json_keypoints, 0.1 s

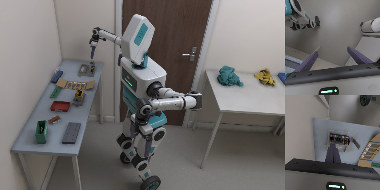R 92 -795 139, 18 -12 -98, 54 84 0, 0. L 351 489 313, 0 0 -100, 0 100 0, 128. Base. Camera 837 1172 1262, -46 -66 -60, -85 52 7
{"right": {"points": [71.3, -780.7, 256.1, 87.0, -803.2, 138.9, 97.9, -786.4, 138.8]}, "left": {"points": [350.7, 488.6, 432.7, 350.7, 562.6, 312.6, 350.7, 414.6, 312.7]}, "base": [0.0, 0.0, 0.000]}

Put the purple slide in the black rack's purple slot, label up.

{"right": {"points": [71.2, -780.7, 251.9, 87.8, -803.4, 134.8, 98.7, -786.6, 134.8]}}
